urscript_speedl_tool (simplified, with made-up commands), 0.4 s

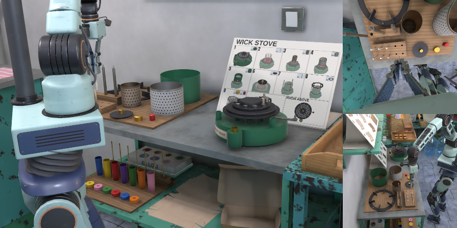R -311 365 1703, 0 100 0, 89 0 -45, 5. Base. Camera 1408, -2 31 95, 100 5 0

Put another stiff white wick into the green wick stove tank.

speedl(in_tool([0.009, 0.234, -0.042, -0.01, 0.00, -0.03]), a=5)
rq_move(255)
set_base([0.000, 0.000, 0.000])
